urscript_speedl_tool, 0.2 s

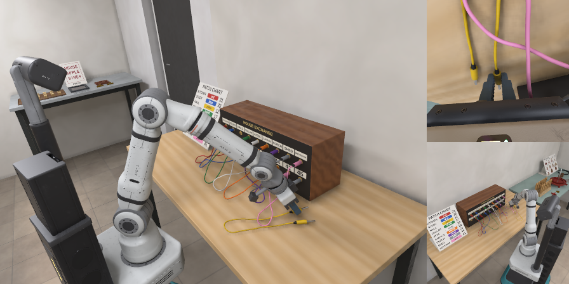R 212 654 786, 48 87 11, -21 -1 98, 12. Base. Camera 682, -5 43 90, 99 11 0

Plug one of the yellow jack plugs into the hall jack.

speedl(in_tool([0.039, -0.106, -0.159, -0.20, -0.23, -0.33]), a=5)
rq_move(255)
set_base([0.000, 0.000, 0.00])
